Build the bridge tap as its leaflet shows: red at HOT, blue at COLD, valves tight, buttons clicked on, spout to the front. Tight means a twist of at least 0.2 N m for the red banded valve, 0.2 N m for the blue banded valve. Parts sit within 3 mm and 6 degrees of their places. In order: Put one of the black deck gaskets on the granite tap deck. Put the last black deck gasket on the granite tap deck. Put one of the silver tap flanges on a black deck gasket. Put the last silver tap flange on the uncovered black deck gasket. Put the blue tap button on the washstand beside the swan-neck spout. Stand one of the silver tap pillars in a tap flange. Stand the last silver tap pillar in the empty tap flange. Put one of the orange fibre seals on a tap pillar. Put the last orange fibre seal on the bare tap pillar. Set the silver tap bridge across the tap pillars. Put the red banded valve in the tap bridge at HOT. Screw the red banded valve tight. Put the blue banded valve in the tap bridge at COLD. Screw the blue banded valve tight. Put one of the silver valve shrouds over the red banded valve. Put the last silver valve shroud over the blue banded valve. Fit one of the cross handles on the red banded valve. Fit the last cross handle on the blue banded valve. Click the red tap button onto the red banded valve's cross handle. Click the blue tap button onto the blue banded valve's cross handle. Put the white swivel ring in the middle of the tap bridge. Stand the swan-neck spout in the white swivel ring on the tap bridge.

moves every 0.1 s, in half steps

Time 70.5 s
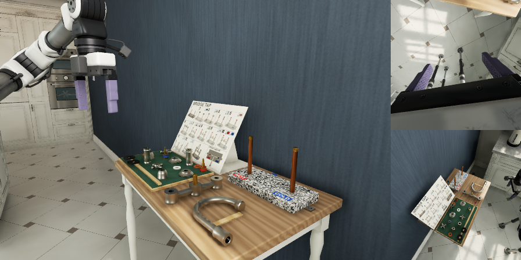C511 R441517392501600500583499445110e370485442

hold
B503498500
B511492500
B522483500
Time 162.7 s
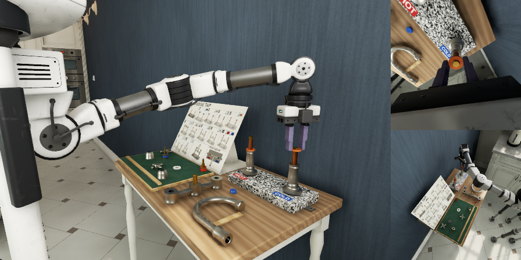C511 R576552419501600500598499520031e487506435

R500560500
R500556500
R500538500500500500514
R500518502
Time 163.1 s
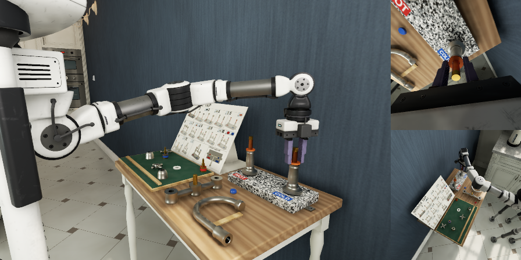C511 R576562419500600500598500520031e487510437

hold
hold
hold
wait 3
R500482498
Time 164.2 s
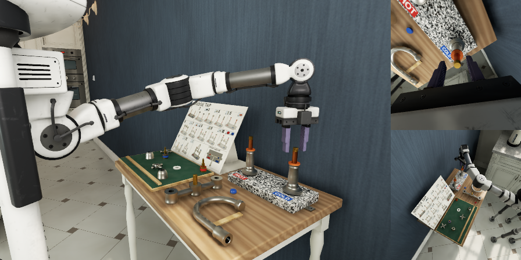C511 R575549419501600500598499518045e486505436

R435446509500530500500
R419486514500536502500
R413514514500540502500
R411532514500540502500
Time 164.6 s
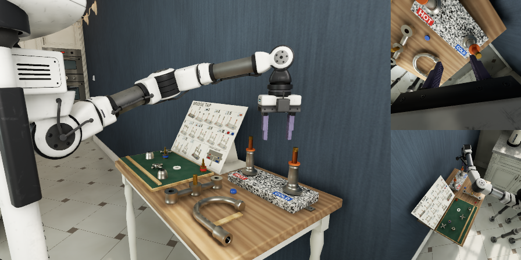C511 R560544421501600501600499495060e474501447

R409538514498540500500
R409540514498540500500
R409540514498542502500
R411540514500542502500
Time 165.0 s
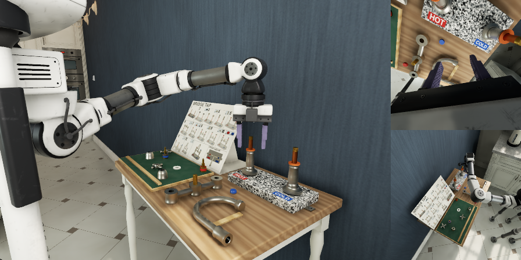C511 R542551424501600500595499467060e459505460

R411540512500540502500
R409540512498540502500
R409540512498540502500
R409540514498540500500
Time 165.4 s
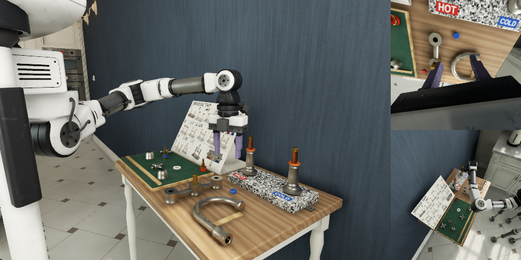C511 R524559427500600500582500442060e443510468

R411540514498540500500
R411540514500540502500
R415544511500540502500
R435540509500530502500
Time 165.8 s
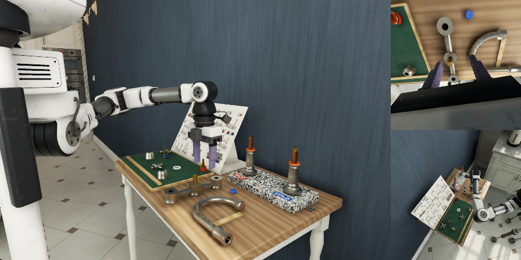C511 R506567430501600501562500422060e426516472

R458534506498518502500
R480522504500508502500
R492510502500504500500
hold
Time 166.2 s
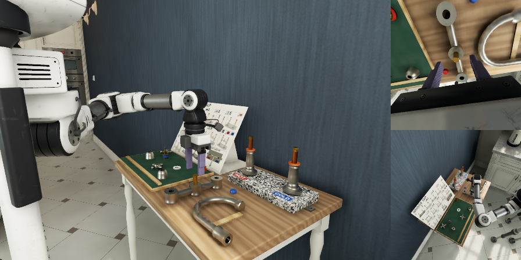C511 R500572431500600500555500416060e420520473

hold
hold
R502512500
R502526500500498502500
R502544500
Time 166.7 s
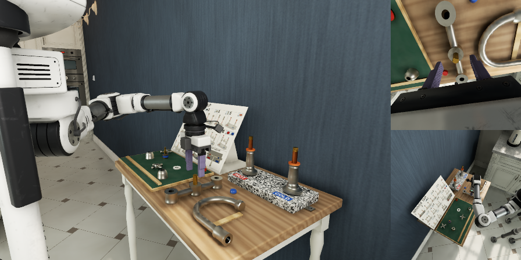C511 R500574431500600500555500417060e420521473

R500556502
R500562500
R500560500
R500546500
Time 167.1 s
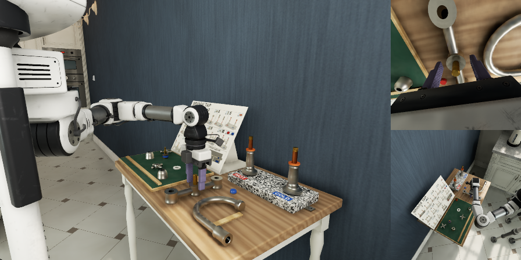C511 R500586431499600500556501417060e421526473

R500532500
hold
hold
R500500500
R500500500500500500460
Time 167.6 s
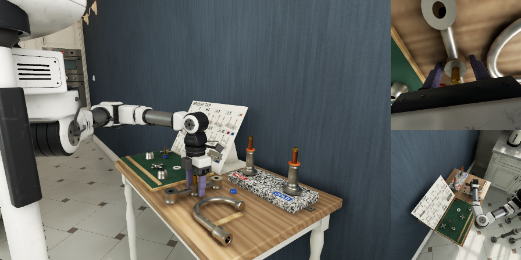C511 R500590431500600500556500417060e420528473

R500502500500500500460
R500500500500500500460
hold
R500500500
R500500500500500500460
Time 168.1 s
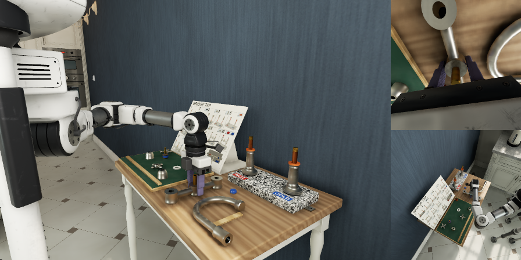C511 R500590431500600500556500417041e420528473

R500500500500500500490
R500500500500500500490
R500500500500500500490
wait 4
R500482500
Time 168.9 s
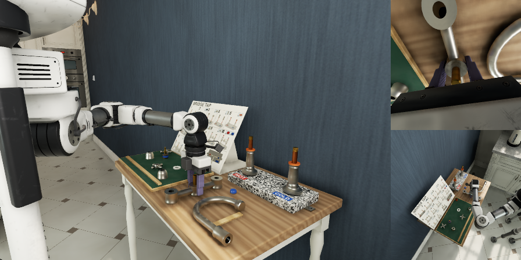C511 R500590431500600500556500417041e420528473

R500458500
R502422500e500466500
R502390500500498500500e507456496
R512378500500492500500e515444495
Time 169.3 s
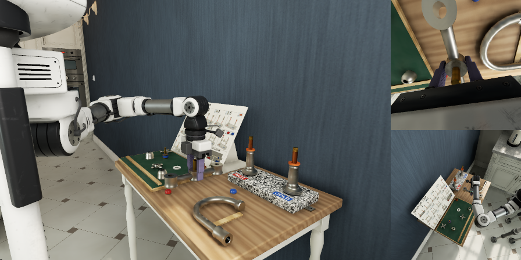C511 R501574431499600500556500417041e420522473

R523380501500484500500
R540394504500474500500
R550408506500464500500
R556428505500460500500
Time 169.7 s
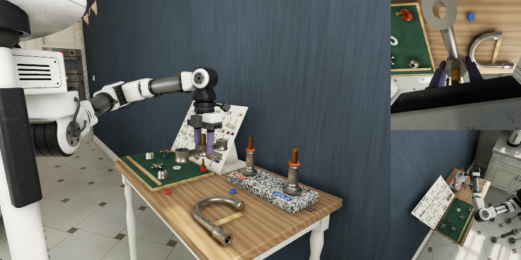C511 R509554432499600499572500431041e427511471

R556444505502460498500
R557458507502460498500
R557466507502460500500
R557474507500460500500
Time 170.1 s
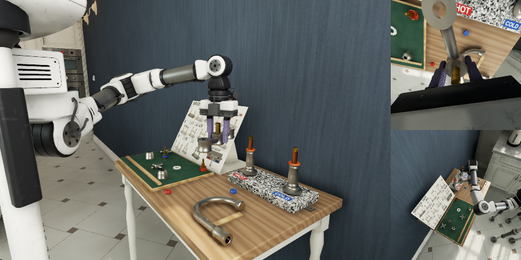C511 R521547433499600500589501454041e437503468

R557478507500460500500
R557480507500460498500
R556482505500460500500
R556484505502460500500
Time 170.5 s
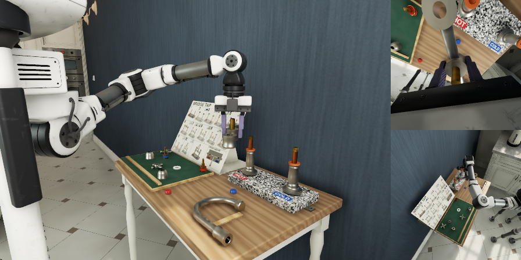C511 R532544434499600499598501481041e446500464

R556484505502460500500
R555484507502460498500
R555484507500460498500
R557484507500460500500
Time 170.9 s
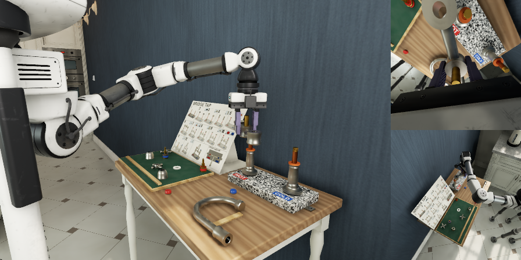C511 R544542436500600499600500510041e456498459

R556484505500462500500
R556486505500462500500
R554486505502460498500
R556488505502460500500
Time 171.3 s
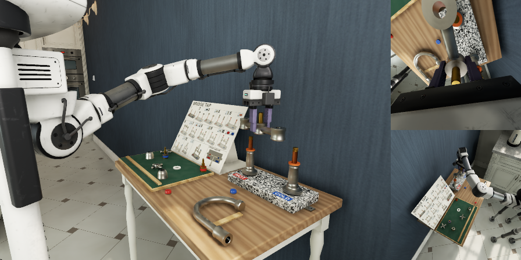C511 R555540437500600499593500537041e466497452

R554490505500462500500
R544500505500468500500
R531506504502476498500
R516504501
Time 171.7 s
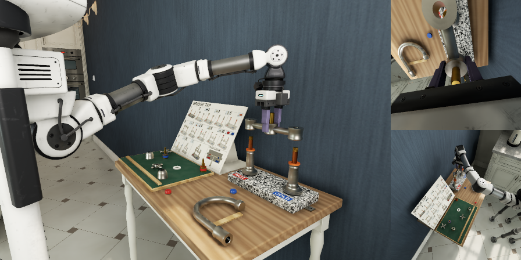C511 R563541438500600500583500555041e474498446

hold
R500496500500500500500
R498496500
hold
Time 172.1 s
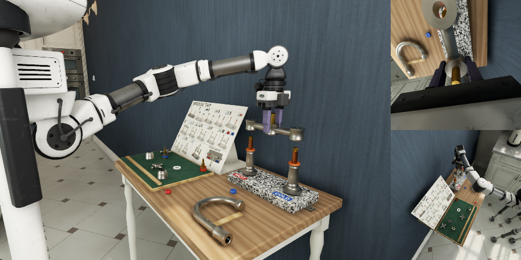C511 R564541438500600500583500556041e475498446

R498502500
R498512500
R498524500
R498526500
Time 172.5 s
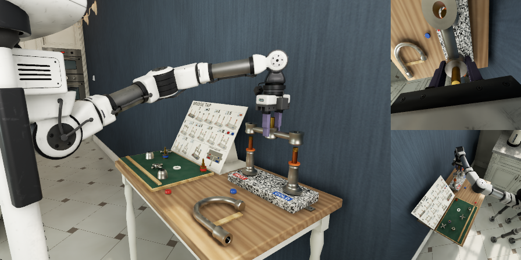C511 R563545438500600500583500556041e474499447

R500524500500500498500
R500522500
R498530500
R498544500
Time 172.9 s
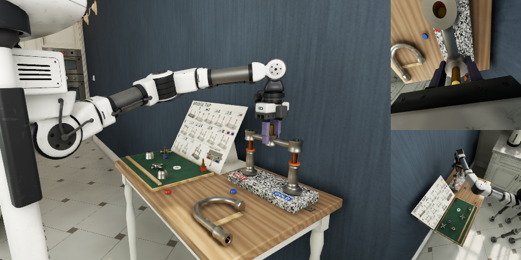C511 R563551438501600499583500556041e473502449

R500548500
R500538500
R500524500500498500513
hold
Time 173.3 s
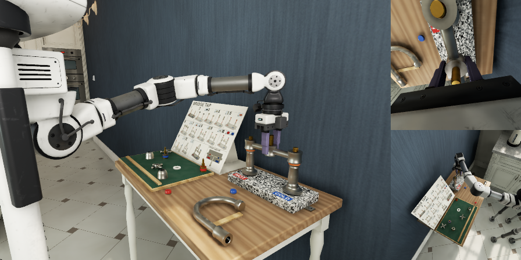C511 R563559438501600499583500556041e473506450

R500500500500500500500
hold
hold
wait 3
R498484500
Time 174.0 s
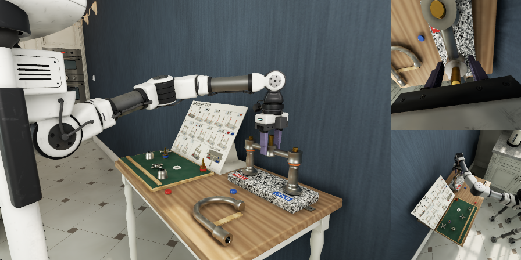C511 R563559438501600499583500556054e473506450

R498462500
R495430503500498500500
R489412506500496500487
R469416519500488500500
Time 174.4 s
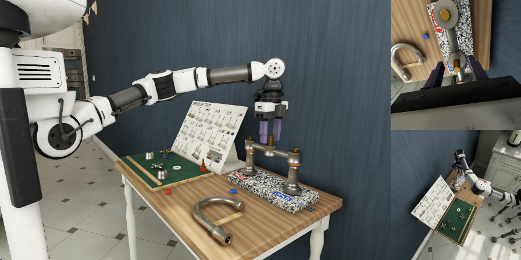C511 R562547438501600499582500557054e472501449

R448440533500478500500
R426480550500470502500
R415512556498466502500
R412532559498464502500
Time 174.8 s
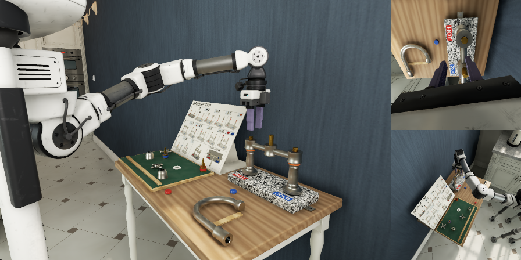C511 R549541447501600500570500571041e460496456

R412538559500464500500
R414540556500466500500
R414542556500466502500
R414542558500464502500
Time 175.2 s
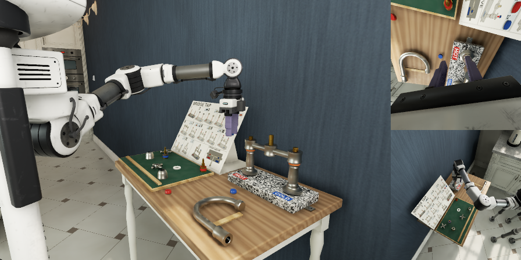C511 R532549459501600500551500586041e441497464

R414542558500464502500
R415546556500466500500
R423554550500468500500
R437566541498474502500
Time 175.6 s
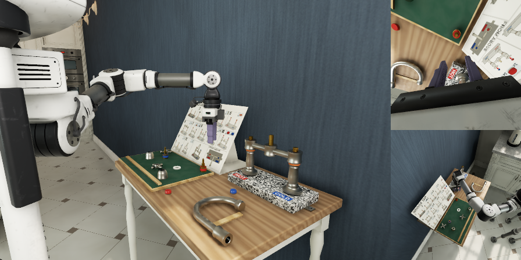C511 R515558470501600500528500596041e424500469

R453574530498480502500
R473568518
R487550509502496500500
R496526503
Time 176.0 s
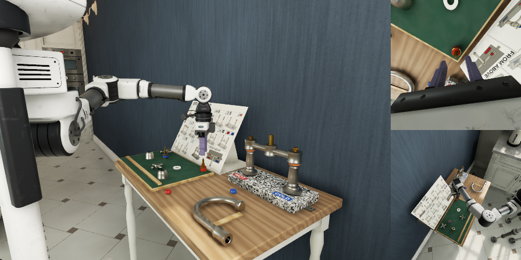C511 R509571475500600500520500598041e418505470

hold
R500500500
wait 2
R502518500
R502538500498500500500
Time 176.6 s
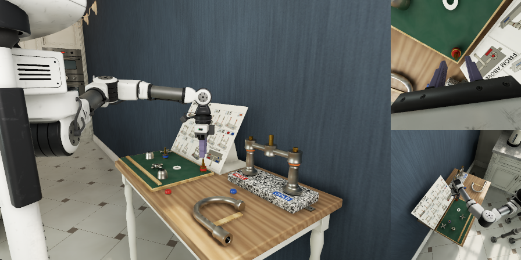C511 R508573475500600500519500598041e418506471

R500560500
R500568500
R500562500
R500544500
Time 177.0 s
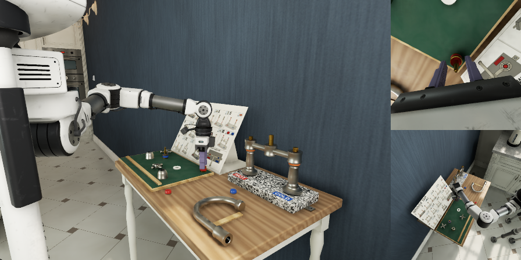C511 R509586475500600499520501598041e419512472

R500522502
R500508500
hold
R500500500502500500460
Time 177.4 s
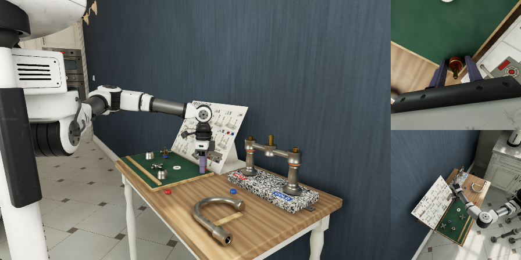C511 R509589475500600499520501598041e419514472

hold
R500500500500500500500
hold
hold
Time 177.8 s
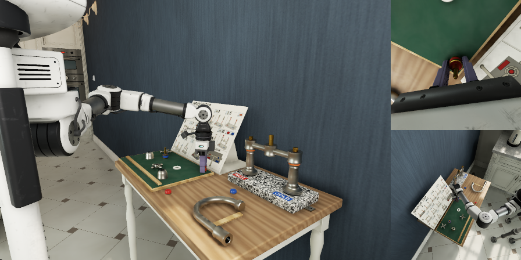C511 R509589475500600500520500598027e419514472

hold
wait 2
R502480500
R507456496500498500500
R525426491500494500500
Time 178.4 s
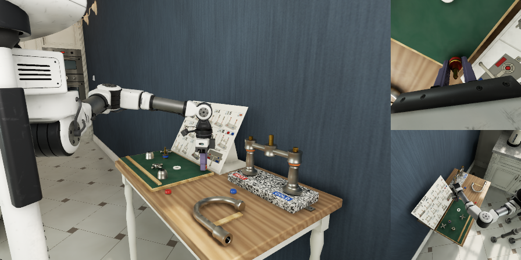C511 R509585475500600500519500598026e419512472

R545410481500492500500
R566406472500490500500
R577412466500488500500
R585416464500486500500
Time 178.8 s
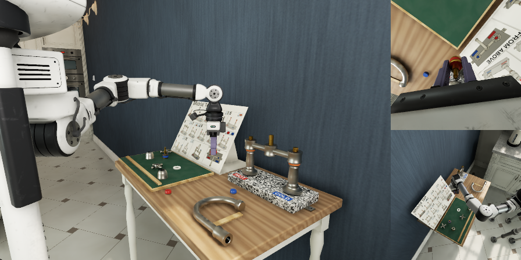C511 R521567470500600499512501599026e430504469

R587418464500484500500
R587418464500484500500
R585420464500486500500
R583422467500486500500
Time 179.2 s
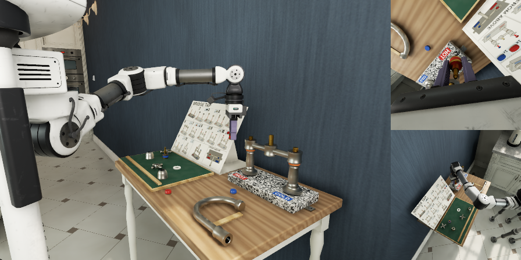C511 R538551462500600499501501600026e448497462

R579432468500486500500
R562454475502490500500
R541480481502494500500
R519496492
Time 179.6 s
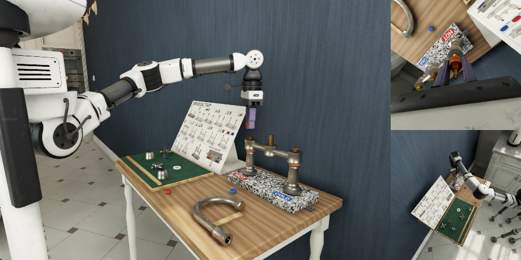C511 R551541457500600500494500600026e461494454

hold
hold
hold
hold
R500514500
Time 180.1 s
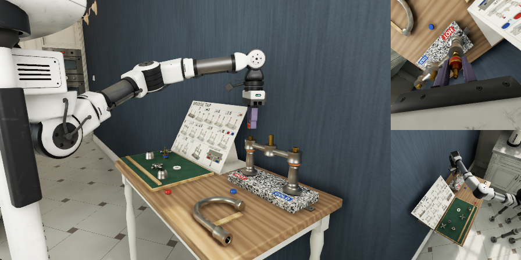C511 R552541457500600500494500600026e462495454

R500528500
R500538500
R500536500500500498500
R500530500
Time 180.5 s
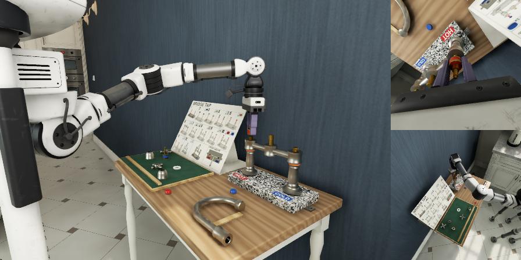C511 R552547456500600500494500600026e461497455

R500520500
R500512500
hold
hold
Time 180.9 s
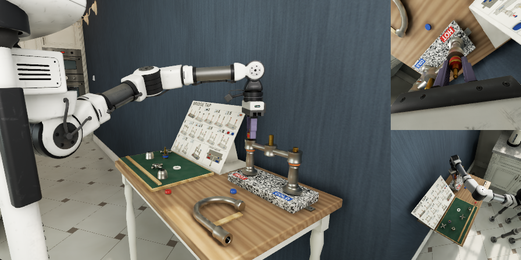C511 R551550456500600499494501600026e461498456

R500502502500542500500
R500502502500584500500
R500502502500608498500
R500502502500610498500
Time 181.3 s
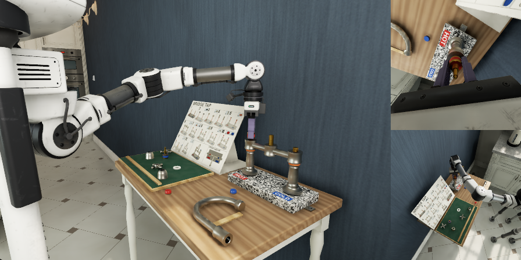C511 R551550456500600500539500592026e461500457

R500502502500612498500
R500502502500612500500
R500502502500610498500
R500502502500610498500
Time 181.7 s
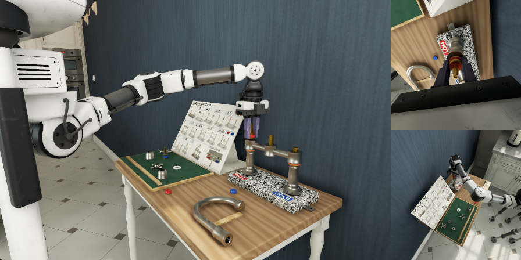C511 R551550456500600500592500539026e461503458

R501502504500610498500
R501502504500612498500
R501502504500612498500
R503502504500612498500
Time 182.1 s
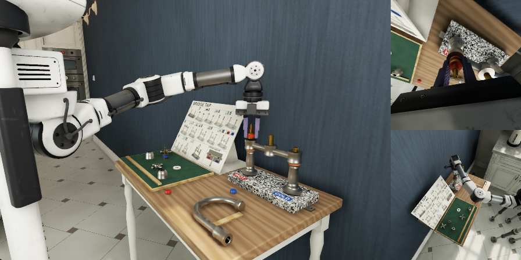C511 R551550456500600499593500464026e462505458

R503502504500610498500
R503502504500610498500
R503502504500610498500
R503500504499604496500
